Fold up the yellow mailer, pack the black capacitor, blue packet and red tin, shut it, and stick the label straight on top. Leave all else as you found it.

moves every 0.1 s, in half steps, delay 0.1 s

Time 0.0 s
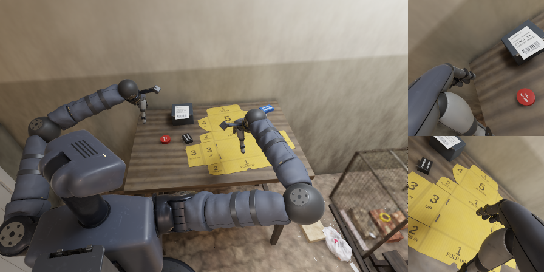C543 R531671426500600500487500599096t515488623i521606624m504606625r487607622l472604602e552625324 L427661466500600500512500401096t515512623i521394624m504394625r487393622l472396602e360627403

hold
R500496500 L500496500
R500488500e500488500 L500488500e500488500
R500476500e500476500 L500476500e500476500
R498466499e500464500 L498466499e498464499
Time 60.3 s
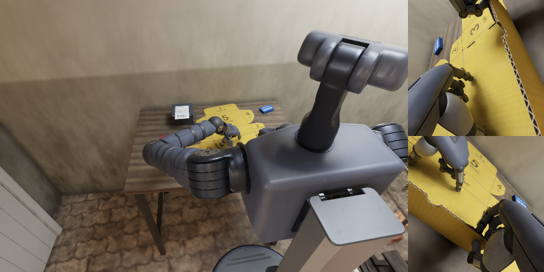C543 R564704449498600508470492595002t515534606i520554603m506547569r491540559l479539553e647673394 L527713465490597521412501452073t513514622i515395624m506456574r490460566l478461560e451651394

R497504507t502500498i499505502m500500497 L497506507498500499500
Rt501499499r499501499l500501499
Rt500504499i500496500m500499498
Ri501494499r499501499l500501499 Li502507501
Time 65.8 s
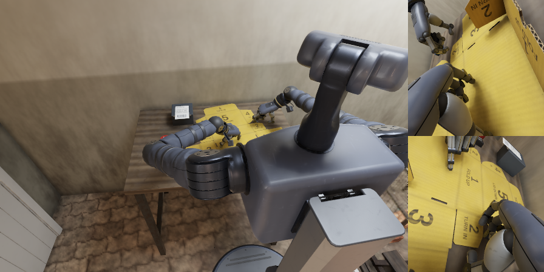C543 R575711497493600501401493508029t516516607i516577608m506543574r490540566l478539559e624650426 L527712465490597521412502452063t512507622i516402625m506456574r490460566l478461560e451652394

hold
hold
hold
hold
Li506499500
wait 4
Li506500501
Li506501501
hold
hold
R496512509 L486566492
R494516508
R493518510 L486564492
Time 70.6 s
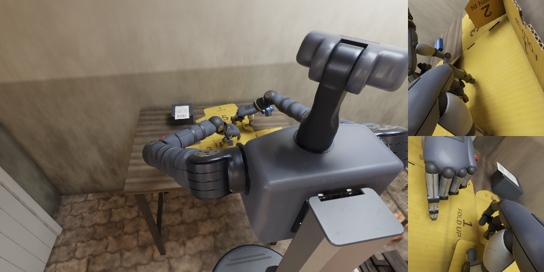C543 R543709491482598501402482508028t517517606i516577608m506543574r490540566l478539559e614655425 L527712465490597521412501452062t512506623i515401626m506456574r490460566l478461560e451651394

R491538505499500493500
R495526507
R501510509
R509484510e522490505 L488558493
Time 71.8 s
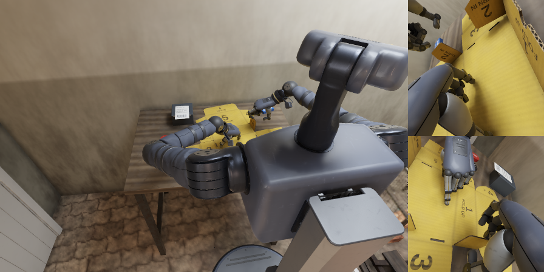C543 R568695486486599502401486508029t516516607i516577608m506543574r490540566l478539559e636652422 L527712465491597521412502452063t512507623i515402626m506456574r490460566l478461560e451651394

R603500478
R603502478 Li506500500
R598506478
R579536481498500495500
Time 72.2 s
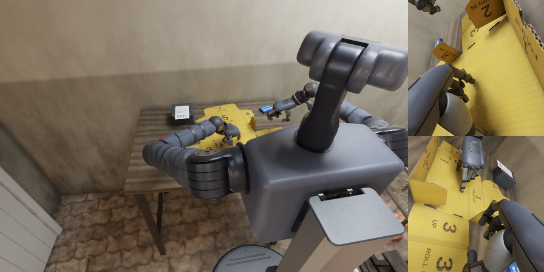C543 R590694479486599502401486508029t516516607i516577608m506543574r490540566l478539559e653650412 L527712465490597521412502452063t512507623i515401625m506456574r490460566l478461560e451651394

R557570489498498490500 Li506501501
R527586498498498490500 Li506503502
R507582505498500490500
R497556507 Li505503501
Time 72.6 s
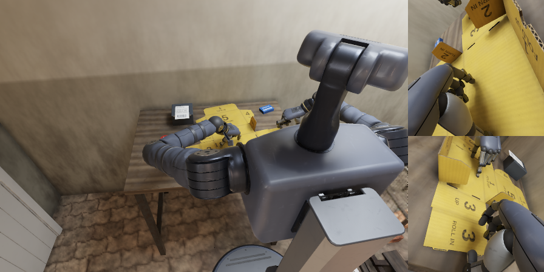C543 R601706476491600501401491507029t516516607i516577608m506543574r490540566l478539559e659652407 L527712465491597521412502452063t512507623i516402626m506456574r490460566l478461560e451651394

hold
hold
Li505502501
hold
Li505503501
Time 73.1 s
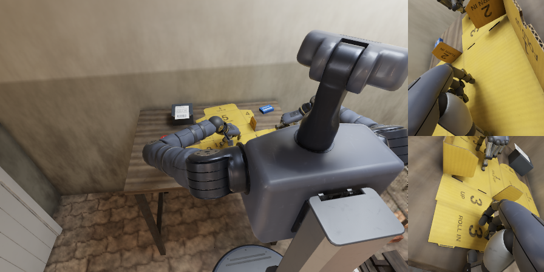C543 R600711476493600501401493508029t516516607i516577608m506543574r490540566l478539559e657654407 L527712465491597521412502452063t512507622i515402626m506456574r490460566l478461560e451651394

R497504507
R498502506
hold
L486558492
Li505504502
hold
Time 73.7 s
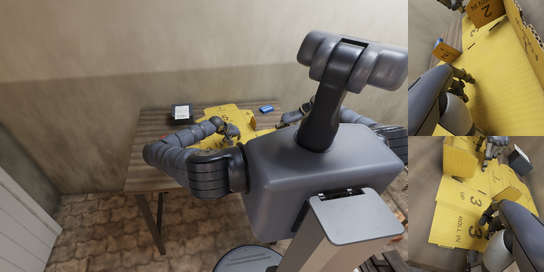C543 R600710476493600501401493508029t516516607i516577608m506543574r490540566l478539559e657654406 L527712465491597521412502452063t512507622i516402625m506456574r490460566l478461560e451651394

hold
Li505504501
Li505502501
Li505501500
hold
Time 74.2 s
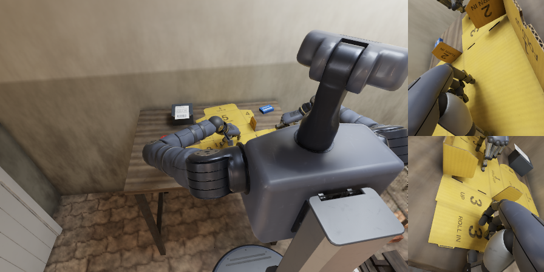C543 R600710476493600501401493508029t516516607i516577608m506543574r490540566l478539559e657654406 L527712465490597521412501452062t512507623i515402626m506456574r490460566l478461560e451651394

Li505500500
Li505500500
hold
Li505501501
Li505502501
hold
Li505503501
hold
Li505504502
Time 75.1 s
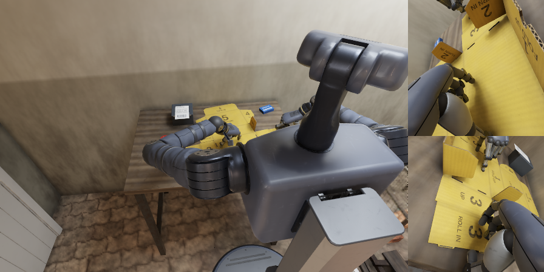C543 R600710476493600501401493508029t516516607i516577608m506543574r490540566l478539559e657654406 L527712465490597521412501452063t512507623i516401625m506456574r490460566l478461560e451651394

hold
R497506507 Li505505502
R495520507 Li505504501
R491536505 Li505503501
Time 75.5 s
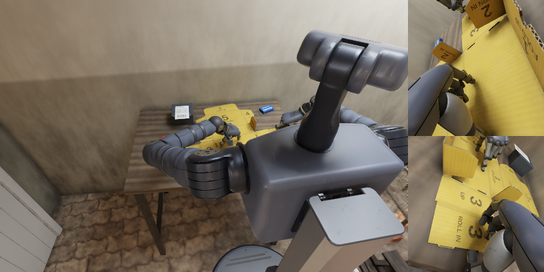C543 R600711476493600501401493508029t516516607i516577608m506543574r490540566l478539559e657655406 L527712465491597521412502452063t512507622i516402626m506456574r490460566l478461560e451651394

R490540504e490508504
R487532505 Li505502501
R487518505
R486512503
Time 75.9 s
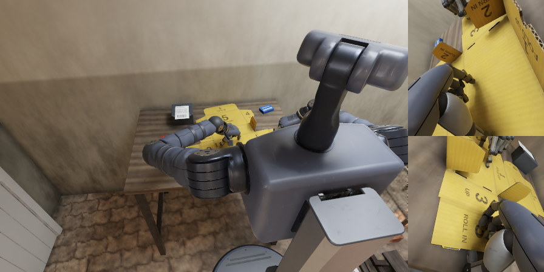C543 R598716476493600501401493508029t516517607i516577608m506543574r490540566l478539559e655656407 L527712465491597521412502452063t512507623i515402626m506456574r490460566l478461560e451651394

R482512501 Li505501500
R478512501
hold
Rt502502499
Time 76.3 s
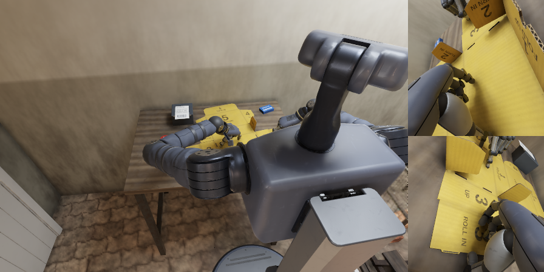C543 R597716475494600501400494508031t514514608i516577608m506543574r490540566l478539559e655656407 L527712465490597521412502452063t512507622i515401625m506456574r490460566l478461560e451651394

R482508501t503503499 Li505502501
R482502501t503504499 Li505503502
R481494503t504505498
R480484502497500503500 Li505503501
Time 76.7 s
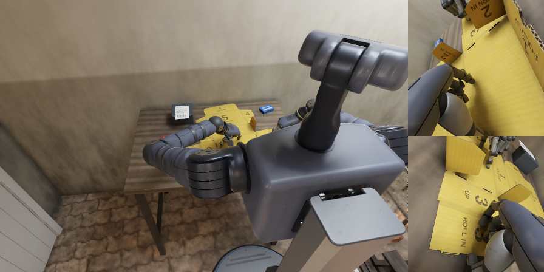C543 R597716475494600501400494508032t514513608i516577608m506543574r490540566l478539559e655656407 L527712465491597521412502452063t512507622i515402626m506456574r490460566l478461560e451651394

R476474501499500508500t504506497
R472470499499500513500t504507496 Li505502501
R466466499499500517500 Li505502501
R460464496499500519500t504508495
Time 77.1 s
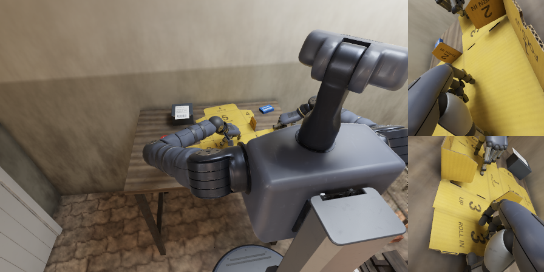C543 R596710475489599501401489508032t515514608i516577608m506543574r490540566l478539559e657655406 L527712465491597521412502452063t512508622i515402626m506456574r490460566l478461560e451651394

R464470498499500519500t504508495
R474480500497500516500 Li505501501
R498506506498500510500
R521526511t501500499
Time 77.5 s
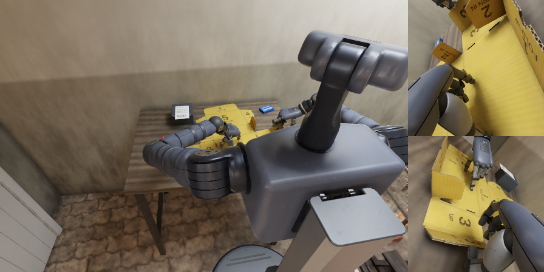C543 R592702474478597502403478507023t518522604i516577608m506543574r490540566l478539559e658655405 L527712465491597521412502452063t512507622i515402626m506456574r490460566l478461560e451651394

R533546514t500498500 Li505501500
R533552514499502502500t499496502 L488558493i505500500
R521538511t498495502 Li505500500
R507518509t498495502
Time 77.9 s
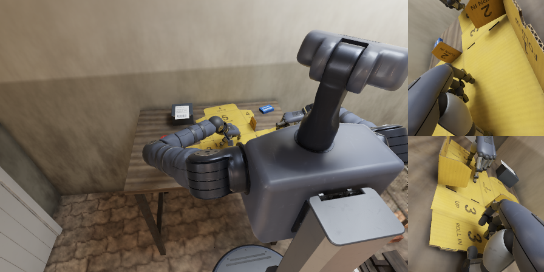C543 R599710476476597502403476508026t518519606i516577608m506543574r490540566l478539559e657657404 L527712465490597521412501452063t512507623i515401625m506456574r490460566l478461560e451651394

Rt498497501
hold
Li505501501
Li505502501
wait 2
L486558492
Li505502501
hold
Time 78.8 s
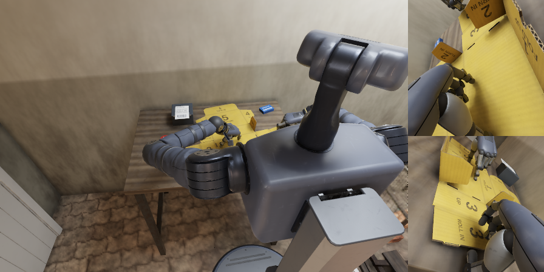C543 R600710476476597502403476508029t516516607i516577608m506543574r490540566l478539559e657657404 L527712465490597521412502452063t512507622i515401625m506456574r490460566l478461560e451651394

R497504507 Li505503501
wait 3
Li505504502
Li505505502
hold
hold
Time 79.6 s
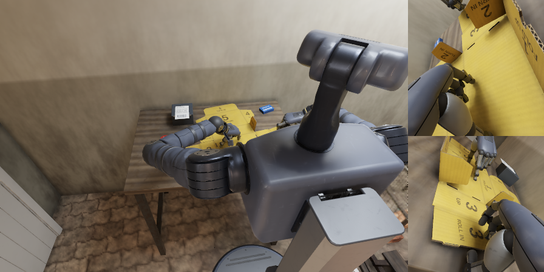C543 R600710476476597502403476508029t516516607i516577608m506543574r490540566l478539559e657657404 L527712465491597521412502452063t512507622i515402626m506456574r490460566l478461560e451651394

Li505503501
R497514507499498497500
R495528507499500493500 Li505502501
R488532503499500493500
R478522501498500495500
R475506503498500499500e501498503 Li506501500
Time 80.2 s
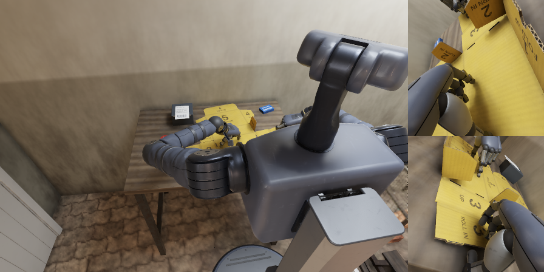C543 R598714475480598501402480507029t516516607i516577608m506543574r490540566l478539559e655658404 L527712465490597521412501452063t512507622i515401626m506456574r490460566l478461560e451651394

R480488502500500504500
R487474505501500509500 Li506500500
R491468505499500513500
R490464504499500517500 Li505502501
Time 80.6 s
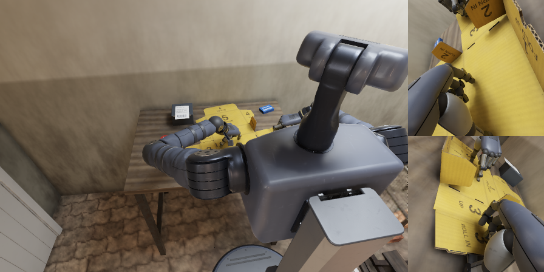C543 R595711474477597502403477507029t516516607i516577608m506543574r490540566l478539559e657658404 L527712465490597521412501452063t512507623i516401625m506456574r490460566l478461560e451652394

R486460503500500522500
R481456503501500524500 Li505503502
R480454502501500524500 Li505504502
R471454501501500524500 Li505504501
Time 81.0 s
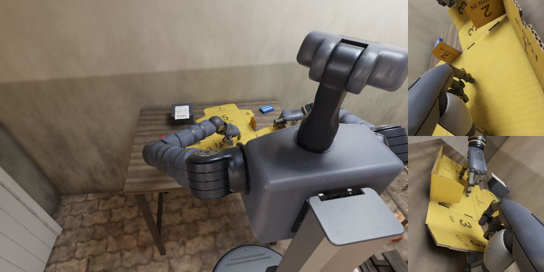C543 R591700473461592503408460507029t516516607i516577608m506543574r490540566l478539559e658659401 L527712465490597521412501452063t512507623i515401626m506456574r490460566l478461560e451652394

R466454499501500524500
R458454497501500524500 Li505503501
R452458495500500522500t501501500
R444464494500500520500e493510497
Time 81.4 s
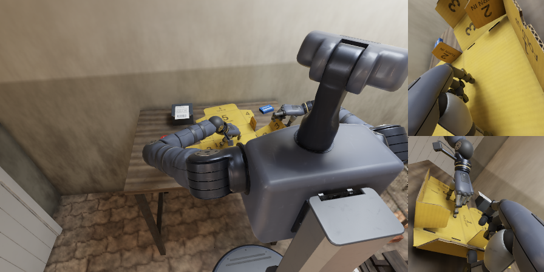C543 R585690472447585504416447506029t516516607i516577608m506543574r490540566l478539559e658660400 L527712465491597521412502452063t512507622i515401625m506456574r490460566l478461560e451652394

R438470493501500518500
R434480492500500515500
R431488493499500513500
R430494492499500508500
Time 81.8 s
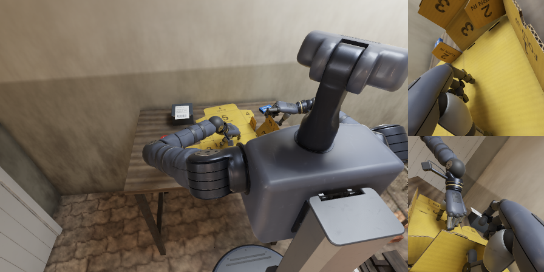C543 R572682469436577505423436506028t516517607i516577608m506543574r490540566l478539559e656663399 L527712465491597521412502452063t512507622i515401626m506456574r490460566l478461560e451651394

R431502493
R442500493500502494500
R462490497500502478500
R477478499502504468500t500499500e523450533
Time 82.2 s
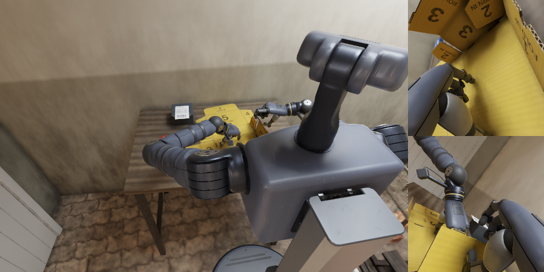C543 R558680465437577505423436506028t517517607i516577608m506543574r490540566l478539559e652664402 L527712465491597521412502452063t512507622i515401626m506456574r490460566l478461560e451651394

R480476500502504464500t499499500
R479478498502504464500 Li505503501
R478478500501502466500
R484484502500502474500
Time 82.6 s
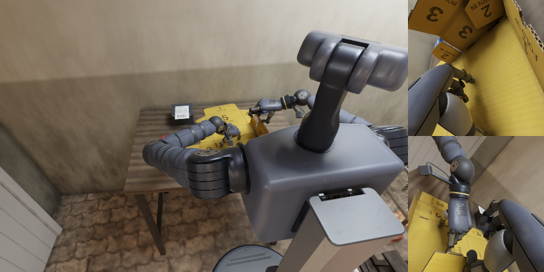C543 R555675463458591509410458507029t516516607i516577608m506543574r490540566l478539559e654653410 L527712465490597521412502452063t512507622i515401626m506456574r490460566l478461560e451651394

R491494507499502487500
hold
hold
hold
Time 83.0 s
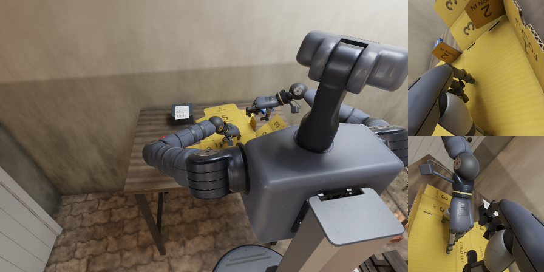C543 R554673462467594509406466507029t516516607i516577608m506543574r490540566l478539559e653651412 L527712465490597521412501452063t512507622i515401625m506456574r490460566l478461560e451651394

hold
hold
Li505504501
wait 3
Li505505502
Li505506502
hold
hold
Rt501500501i500502502m500500501
Rt502495509i500508511m499501514
Rt502486515i502519516m499512534 Li505506502
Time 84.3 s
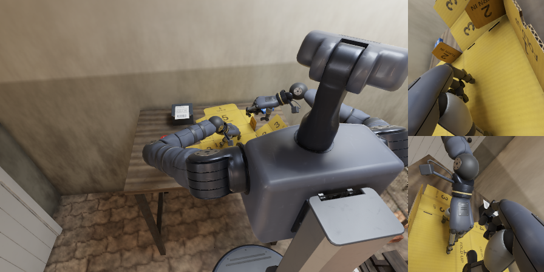C543 R554673462467594509406466507030t516516608i516579609m506543575r490540566l478539559e653651412 L527712465491597521412502452063t512507622i515401626m506456574r490460566l478461560e451651394

Rt500477515i506523513m499542547
Rt498478507i506515506m501555535
Rt499486501m501549516
Rt498494498i503503499m501527502 Li505505501
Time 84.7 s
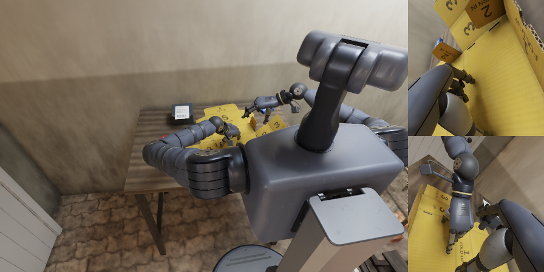C543 R554673462467594509406466507089t516491624i521603625m505589625r490540566l478539559e653651412 L527712465491597521412502452063t512507622i515402626m506456574r490460566l478461560e451651394

Rt499498499 Li505504501
hold
hold
hold
hold
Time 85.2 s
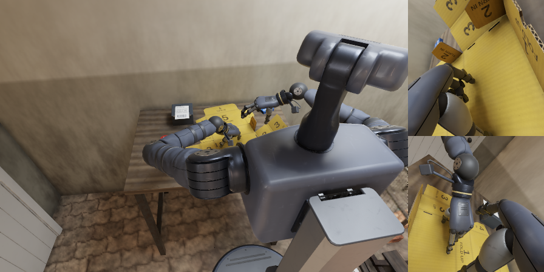C543 R554673462467594509406466507096t515488623i524606624m506606625r490540566l478539559e653651412 L527712465491597521412502452063t512507622i515401626m506456574r490460566l478461560e451651394

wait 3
R495510507500500494500t500506502i500493501m500496500 L485528494495500502500t505492504i502509502
R491516507503502488500m500495500 L483498493493496501500t504487500i500513497
R489518506504502484500i500495501m500495500 L483462493496490500500t504486492i500513496
R489514500504500484500t500505501i500498501m500499500 L482432486498484499500t501491493i499512492
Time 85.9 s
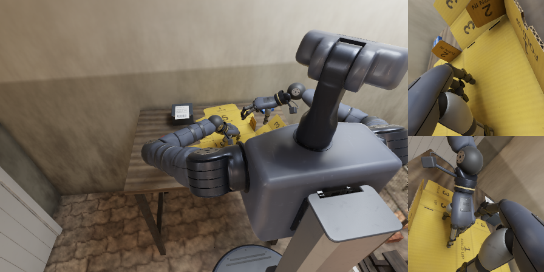C543 R553676464472595510405471508093t515493624i524599625m506602625r490540566l478539559e653650413 L526711464489598517413499450049t515497625i516410625m506456574r490460566l478461560e450651394

R492512494505500487500t500508501i500496501m500498500r500500498l501500499 L479430472500476496500t500492487i500510484
R495512496505502487500t500500499i500500499r499500500l501500501 L474454459496470494500t500495490i500507488
R494514498504502486500t500497499i500501499r500500501 L470472453496468494500t500495491i500502492
R491516501504500486500r500500501l500500501 L467480454496466494500t500495497i500502500
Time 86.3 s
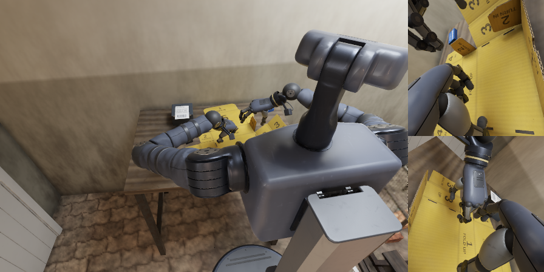C543 R552678463483598514402482508088t515496624i524598625m506600625r490540566l479539560e650649416 L520698456489598514426501433032t516486609i516422609m506456574r490460566l478461560e442648387

R491516501504500484500 L466482453497466492500t501486497i502512498m500500497r500500498l501500498e465494459
R493516497506502485500 L466482451497466492500t500497500i500503499m500500499r500500499l500500499e467492460
R493514497505502487500 L469482450496468494500t501492497i502508495m500500498r500499498l500500498e472500458
R493514497504500486500 L468482452496468494500t500506499i499493499m500500502r500500501l500500501e476502459
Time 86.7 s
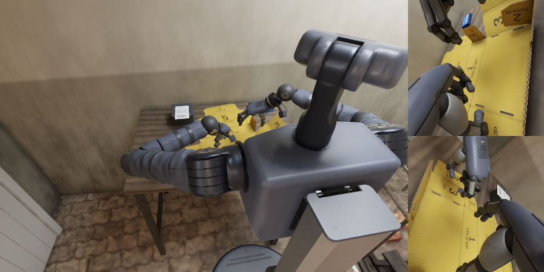C543 R550681463492598517401491508090t515494624i524599625m506600625r490540566l479539560e647648418 L514695447492599510442503418021t516478608i517428608m506456573r490460565l479461559e436647381

R494514500504500486500 L469484454496468494500e477496462
R492518499505500487500 L469486454496468494500i499493502
R496530500503502493500 L466494451493468495500
R498548499 L463506448490468498500
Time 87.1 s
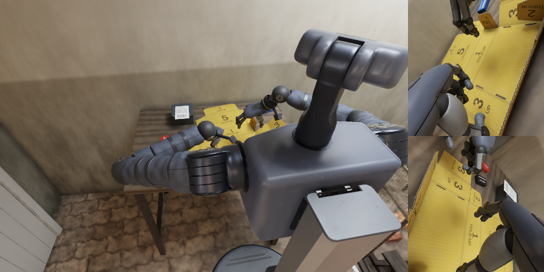C543 R549685463501598520400500508090t515494624i524599625m506600625r490540566l479539560e644648420 L507691437495600506463503407028t516483607i516423607m506456574r490460566l479461559e431647372

R501564498500500500500 L462512447488468497500
R501572498 L461514444486466496500
R501578498 L458514441486464496500
R500576500e495522487 L460518440490466498500
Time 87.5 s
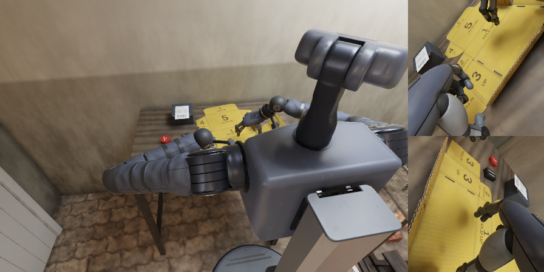C543 R549698463502598520400500508090t515494624i524599625m506600625r490540566l479539560e643653418 L499693425497600496487496401029t516483607i516422608m506456574r490460566l479461560e427646363

R500568500 L471540440499474497500
R501558498 L485566442509482499500
R501544498 L502584449517490501500
R501532498 L519586460522496500500
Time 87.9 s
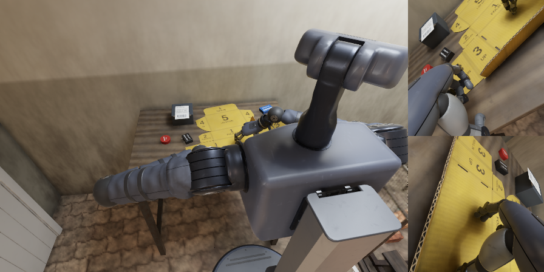C543 R549712463501598521400499508090t515494624i523598625m506600625r490540566l479539560e641658415 L494706411499600500506500400029t516483607i516422608m506456574r490460566l479461560e424647349

R504536500 L541566485517500501500e529556493
R504542502i501501501 L553538509511502500500
R506544502 L537516520
Ri502503500 L514506513
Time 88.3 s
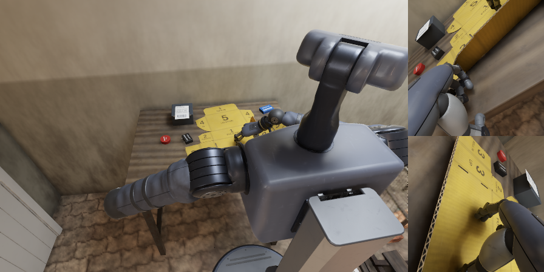C543 R549712463498598522400497508091t514492624i522596626m506600625r490540566l479539560e641658414 L503715410499600509505509401029t516483607i516422608m506456574r490460566l479461560e430657350

Rt502503501i503504499
R506544502i503505499 L497502507
hold
Rt502504501i503506499
